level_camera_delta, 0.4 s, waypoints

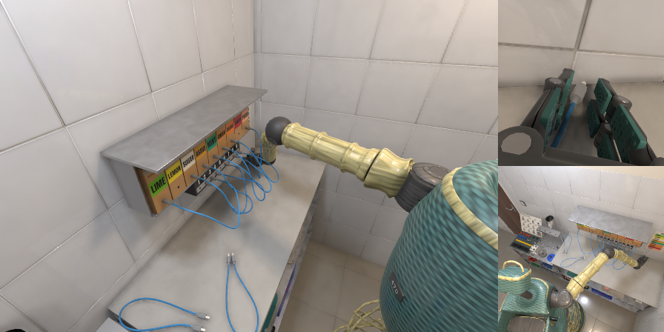R -33 884 1347, -58 46 67, 75 0 66, 29. Base. Camera 919, -1 57 82, 100 2 0

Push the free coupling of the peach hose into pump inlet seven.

R493503509500500500496 B500500500
